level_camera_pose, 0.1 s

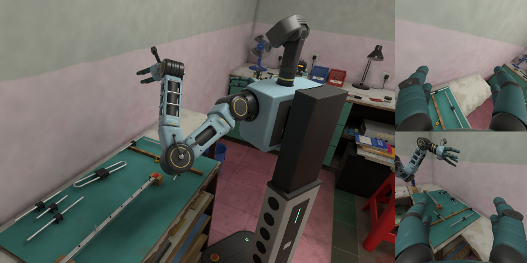R 239 435 1329, -92 7 -39, -40 -12 91, 112, tips 19 -66 131, 19 66 131, -19 66 131, -19 -66 131. L -145 324 1109, -37 29 88, 82 -35 46, 112, tips 19 66 131, 19 -66 131, -19 -66 131, -19 66 131. Base. Camera 804, 4 47 88, 100 -9 0
R560609582408507461460488591112t500500500i500500500m500500500r500500500 L464581527463529588582465546112t500500500i500500500m500500500r500500500 B500500500

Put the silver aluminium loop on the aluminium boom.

R560609583 L464581528t500497500i500503500m500503500r500497500
